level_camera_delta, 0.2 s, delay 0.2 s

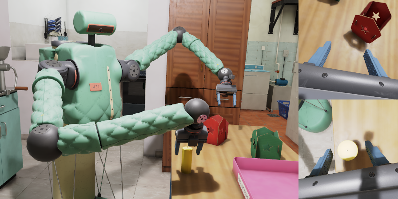R 163 410 1011, -3 89 45, 100 0 8, 73. L 452 327 1524, -7 72 -69, -99 0 10, 74. Camera 496, 1 20 98, 100 -3 0

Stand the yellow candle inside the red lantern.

R499500501500500500460 L500500500
